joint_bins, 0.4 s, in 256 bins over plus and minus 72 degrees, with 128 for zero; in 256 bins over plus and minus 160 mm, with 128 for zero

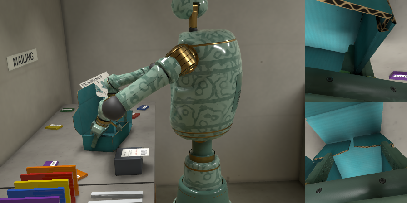R joints 67 15 -79 77 98 -106 -1, 483 -59 87, 0 0 -100, -100 -8 0, 96. L joints 58 36 -85 96 59 -82 97, 497 170 34, 42 3 -91, -7 100 0, 9. Torso joints 434. Base. Camera -268 1458 634, 32 -91 -26, -95 -32 -5

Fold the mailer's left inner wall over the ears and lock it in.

128 128 128 127 128 128 127 225 125 126 127 122 124 133 125 17 128 128 128 128
